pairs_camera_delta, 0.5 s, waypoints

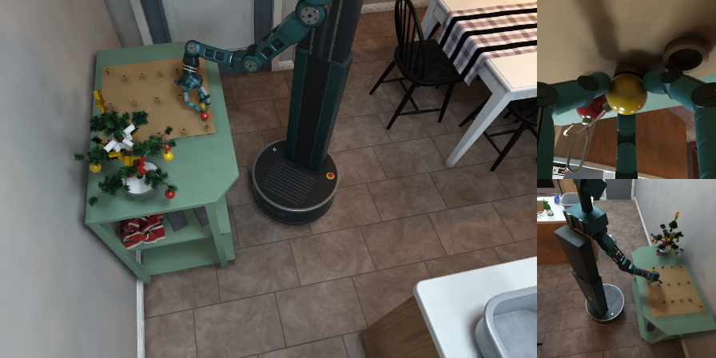R -298 -332 1606, 31 77 56, 84 -50 23, 34, tips 0 -25 153, 22 13 153, -22 13 153. Base. Camera 2048, 2 -53 -85

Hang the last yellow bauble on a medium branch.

position x=+1 y=-14 z=-23 grip=-16 thumb thumb_x=+0 thumb_y=+8 thumb_z=-4 index index_x=-11 index_y=-7 index_z=-5 middle middle_x=+11 middle_y=-6 middle_z=-6 | base forward=+0 left=+0 turn_left=+0.0
